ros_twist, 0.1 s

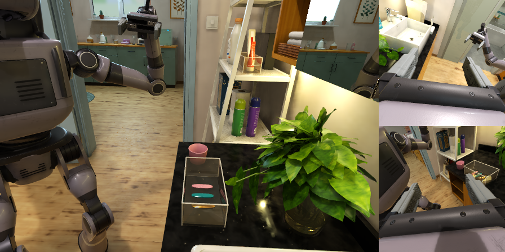R 439 -92 355, -30 93 -21, 95 29 -5, 94. L 310 336 499, 73 -63 -25, -63 -77 10, 94. Camera 917 -23 508, -66 63 -42, 68 73 2

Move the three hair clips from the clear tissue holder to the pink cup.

right_twist: {linear: {x: 0.000, y: 0.000, z: 0.000}, angular: {x: 0.00, y: 0.00, z: 0.00}}
right_gripper: {position: 0.094}
left_twist: {linear: {x: 0.001, y: 0.001, z: 0.000}, angular: {x: 0.00, y: 0.00, z: 0.00}}
left_gripper: {position: 0.054}
